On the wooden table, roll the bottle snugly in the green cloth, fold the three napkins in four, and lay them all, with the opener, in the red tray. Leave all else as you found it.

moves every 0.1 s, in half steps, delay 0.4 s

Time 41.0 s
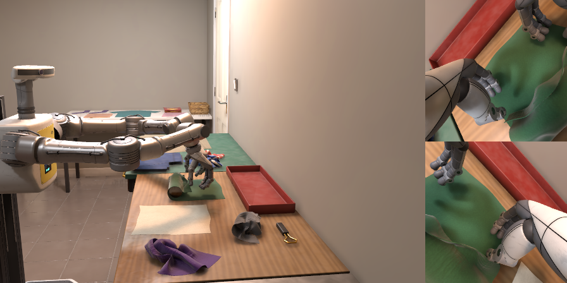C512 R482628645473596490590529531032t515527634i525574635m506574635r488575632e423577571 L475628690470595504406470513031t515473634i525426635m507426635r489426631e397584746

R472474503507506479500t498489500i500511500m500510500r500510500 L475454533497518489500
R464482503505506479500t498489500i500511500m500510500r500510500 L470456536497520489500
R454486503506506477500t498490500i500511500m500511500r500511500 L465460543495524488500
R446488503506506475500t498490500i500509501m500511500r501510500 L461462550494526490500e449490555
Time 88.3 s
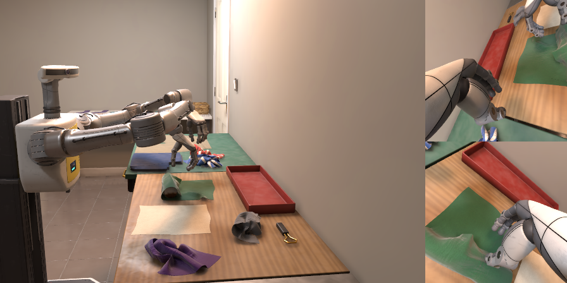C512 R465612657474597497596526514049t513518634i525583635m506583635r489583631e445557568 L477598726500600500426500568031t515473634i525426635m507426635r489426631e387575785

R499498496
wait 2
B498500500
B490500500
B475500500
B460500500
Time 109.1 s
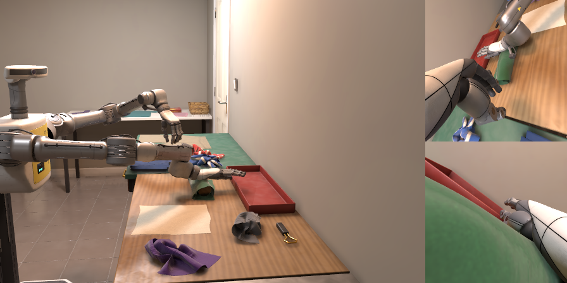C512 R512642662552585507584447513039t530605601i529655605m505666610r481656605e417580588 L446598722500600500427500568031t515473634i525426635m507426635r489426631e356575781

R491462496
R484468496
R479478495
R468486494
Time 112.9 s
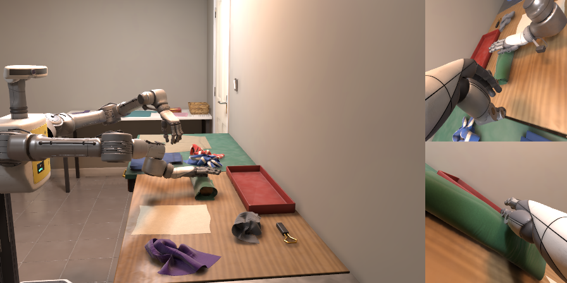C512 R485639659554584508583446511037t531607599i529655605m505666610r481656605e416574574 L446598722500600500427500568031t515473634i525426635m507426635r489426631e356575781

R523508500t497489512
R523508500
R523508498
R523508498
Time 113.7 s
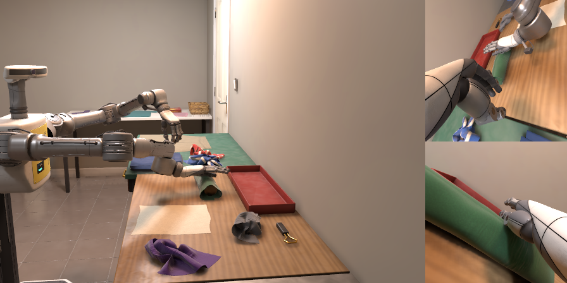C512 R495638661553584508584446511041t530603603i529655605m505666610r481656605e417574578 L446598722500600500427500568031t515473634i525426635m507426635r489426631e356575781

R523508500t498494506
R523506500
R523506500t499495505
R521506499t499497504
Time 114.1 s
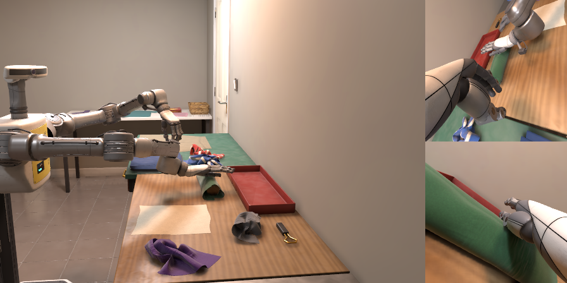C512 R500638661553585508584447511042t530602603i529655605m505666610r481656605e417575581 L446598722500600500427500568031t515473634i525426635m507426635r489426631e356575781

R519506499
R519506499t500499501
R516502500t500500499
R513504499t500501499
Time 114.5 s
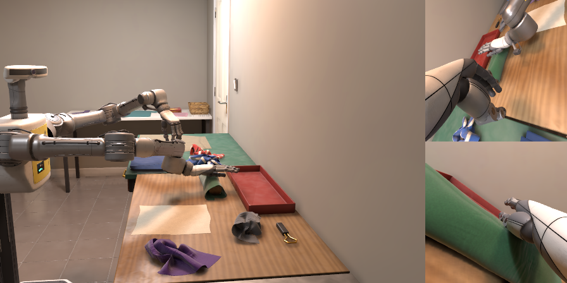C512 R505637662553585508584447511043t530601605i529655605m505666610r481656605e417575583 L446598722500600500427500568031t515473634i525426635m507426635r489426631e356575781

R511504499
R511506499t500500501
R509504498t500501499
R506502500
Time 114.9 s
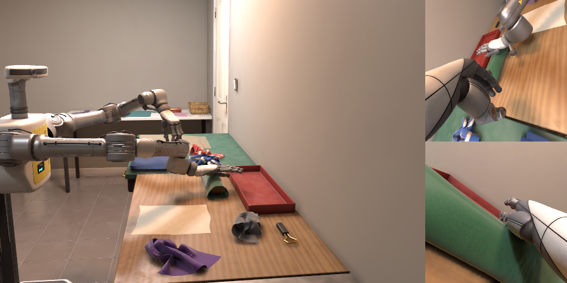C512 R509638662552585508584447511042t530602604i529655605m505666610r481656605e417576586 L446598722500600500427500568031t515473634i525426635m507426635r489426631e356575781

Rt500501499
hold
hold
R499500498t500500499
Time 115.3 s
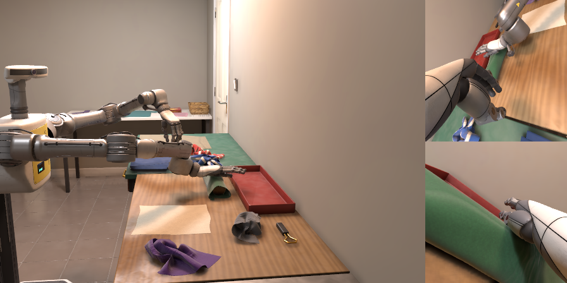C512 R512639662553585507584447511041t530603603i529655605m505666610r481656605e417577588 L446599722500600500427500568031t515473634i525426635m507426635r489426631e356575781

R499498498 Lt499504500i500496500m500496500r500495500
R497494497 L499498498500498500500t499505500i500495500m500495500r500494500
R497490497500500500500t499498503 L499498496500496500500
R497482497 L498498493500494500500
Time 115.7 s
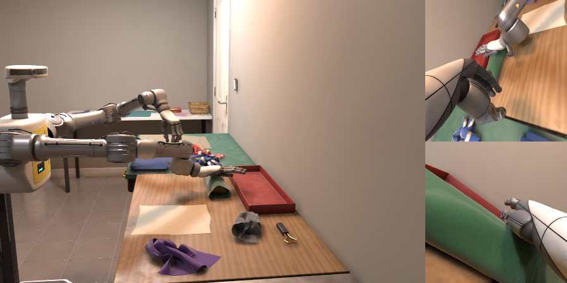C512 R512639663553585508584447511040t530604601i529655605m505666610r481656605e417578588 L446598722500600500427500568031t515473634i525426635m507426635r489426631e356575781

R495474497500500502500 L497498489500494500500
R493466496499500504500t500501499 L495498486500490500500
R485462492499500506500 L494500482500486500500
R476460488498500510500 L493502478500484500500
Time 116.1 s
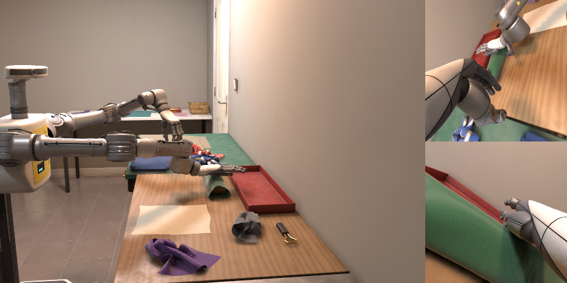C512 R512637662552585508584447511040t530604602i529655605m505666610r481656605e417577588 L446599722500600500425500566040t514477634i525421635m507421635r489420631e356575781

R466456481499500514500 L493506469500482500500
R455452472498502516500 L493510461500478500500
R443456465498502518500 L492514457500474500500
R437460464497502520500 L490516458500474500500
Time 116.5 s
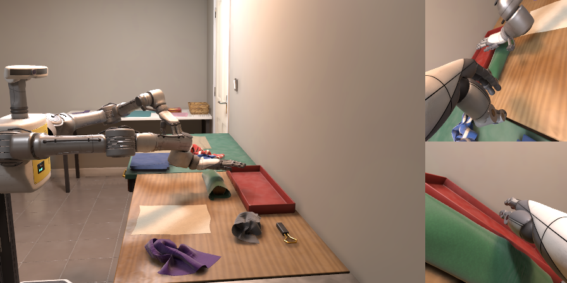C512 R510631662549587507586450512040t530605601i529655605m505666610r481656605e417572586 L446599719500600500420500559040t514478634i525421635m507421635r489420631e356575781

R435466463497502520500 L491514461500476498500
R436472466497500520500 L494514466500478500500
R438478468497500520500 L496512468500480500500
R436482468498500518500 L493512469500480500500
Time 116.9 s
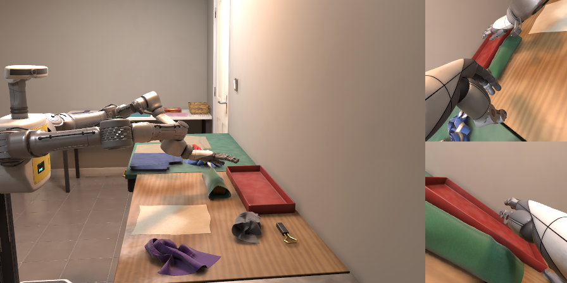C512 R499621656539592505591461511039t530605601i529655605m505666610r481656605e416562577 L444602711500600500410500544040t514478634i525421635m507421635r489420631e358576780

R434484467498500516500 L493512471500482500500
R432484467498500518500 L495512472502484500500
R432484467498500518500 L496512474502482500500
R431488464498500516500 L496510474500482500500
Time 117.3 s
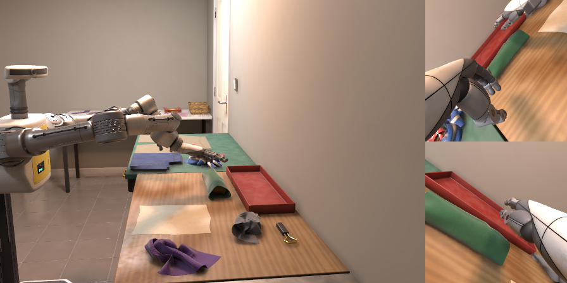C512 R485616649526596503596474511039t530605601i529655605m505666610r481656605e413555567 L443605704500600500404500529040t514478634i525421635m507421635r489420631e362579777

R430490466496500516500 L494510476500486500500
R434492469496500516500 L495508478500488500500
R439494472499500514500 L496506483500488498500
R446496476499500512500 L497506487500490500500
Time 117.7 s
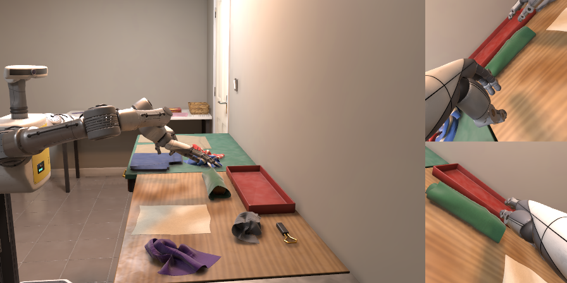C512 R470613642515599502598485512039t530605601i529655605m505666610r481656605e410550557 L442608698500600500401500515040t514478634i525421635m507421635r489420631e367581773

R455498481498500510500 L497506489500492500500
R463498484498500508500 L498504491
R474498489499500506500 L498502493500498500500
hold
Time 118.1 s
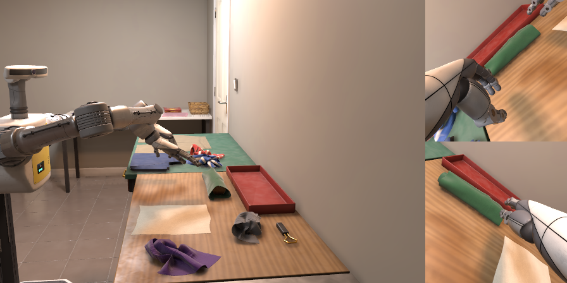C512 R456612636505600501599494512039t530605601i529655605m505666610r481656605e406546549 L442610694500600500400500505040t514478634i525421635m507421635r489420631e371583770

hold
hold
hold
hold
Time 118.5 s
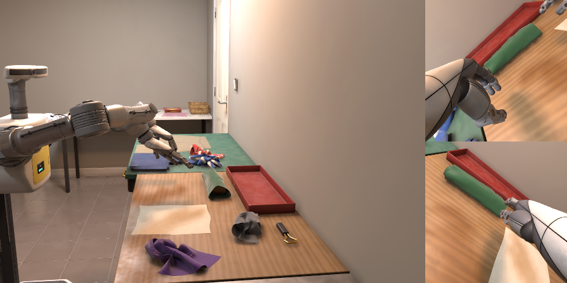C512 R449612633501600500599499512039t530605601i529655605m505666610r481656605e404545546 L442611692500600500400500502040t514478634i525421635m507421635r489420631e373584768

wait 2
Rt499497503i500499502m500499501
Rt494477519i499490511m500492507r500498503
Rt487442534i497475521m501476518r503488512
Rt482408530i497467524m502466519r505480517
Rt484411512i497470517m502466515r506465520
Rm501476508r504476513
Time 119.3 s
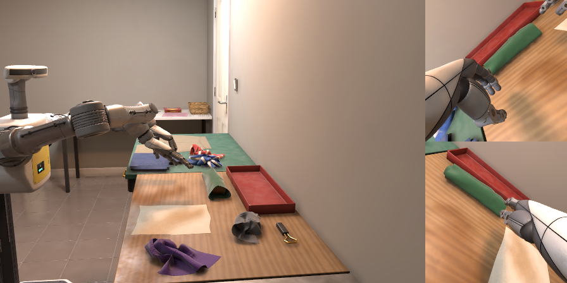C512 R449612633500600500599500512040t530604602i529655605m505666610r481656605e404545546 L442611692500600500400500502040t514478634i525421635m507421635r489420631e373584768

Rt496474495m500483503r502483507
Rr501491502
Rr501494501
Ri501504499 B500497500
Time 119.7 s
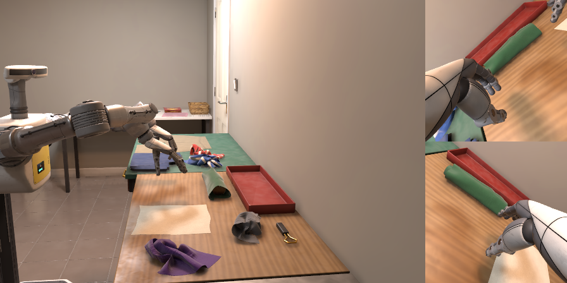C512 R449612633500600500599500512093t513516638i525621632m507630632r486633624e404545546 L442611692500600500400500502040t514478634i525421635m507421635r489420631e373584768

B502490500
R499498498 L499498498 B504479500
B505467500
B506457500
